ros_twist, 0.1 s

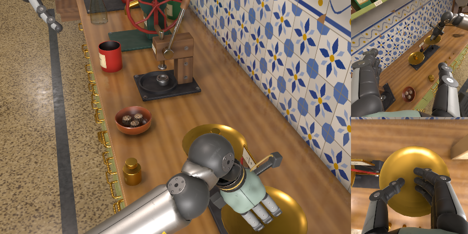R 746 -131 177, 54 7 -84, 12 -99 0, 19, tips 0 -20 145, 23 18 146, 0 17 146, -23 19 147. L 446 313 489, 80 -50 -34, -60 -68 -41, 126, tips 0 76 145, 23 -74 147, 0 -74 147, -23 -74 147. Camera 433 -572 810, 22 76 -61, 96 -28 0

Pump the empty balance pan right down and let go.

right_twist: {linear: {x: -0.001, y: 0.005, z: 0.021}, angular: {x: 0.00, y: 0.00, z: 0.00}}
right_gripper: {position: 0.020}
right_thumb: {thumb_x: 0.000, thumb_y: 0.000, thumb_z: 0.000}
right_index: {index_x: 0.000, index_y: 0.000, index_z: 0.000}
right_middle: {middle_x: 0.000, middle_y: 0.000, middle_z: 0.000}
right_ring: {ring_x: 0.000, ring_y: -0.010, ring_z: -0.008}
left_twist: {linear: {x: 0.000, y: 0.000, z: 0.000}, angular: {x: 0.00, y: 0.00, z: 0.00}}
left_gripper: {position: 0.126}
left_thumb: {thumb_x: 0.000, thumb_y: 0.000, thumb_z: 0.000}
left_index: {index_x: 0.000, index_y: 0.000, index_z: 0.000}
left_middle: {middle_x: 0.000, middle_y: 0.000, middle_z: 0.000}
left_ring: {ring_x: 0.000, ring_y: 0.000, ring_z: 0.000}
